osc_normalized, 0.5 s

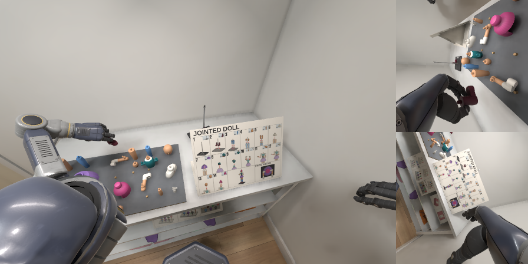R 358 -362 254, 30 -17 -94, 51 86 0, 96, tips 15 -12 123, 21 106 124, 4 106 125, -13 107 122, -28 104 102. L 372 600 155, 60 20 -77, -32 95 0, 16, tips 15 -29 124, 23 -61 125, 6 -59 125, -10 -42 56, -22 -42 51. Base. Camera 109 31 608, 69 27 -68, 36 -93 0

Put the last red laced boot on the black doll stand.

[0.000, 0.000, 0.000, 0.000, 0.000, 0.000, -1.00, 0.000, 0.000, 0.000, 0.000, 0.000, 0.000, 0.000, 0.000, 0.000, 0.000, 0.000, 0.000, 0.000, 0.000, 0.000, 0.411, -0.502, 0.017, -0.019, -0.007, -0.562, 0.97, 0.000, 0.000, 0.000, 0.000, 0.000, 0.000, 0.000, 0.000, 0.000, 0.000, 0.000, 0.000, 0.000, 0.000, 0.000, 0.000, 0.000, 0.000]
